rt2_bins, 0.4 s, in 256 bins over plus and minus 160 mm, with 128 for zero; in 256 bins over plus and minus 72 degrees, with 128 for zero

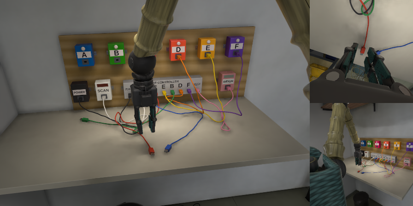R 467 -632 106, -1 6 -100, -96 -29 -1, 30. Base. Camera 386 39 527, 6 -89 -44, -100 -6 -3

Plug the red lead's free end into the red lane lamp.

0 121 128 82 128 129 130 187 128 128 128
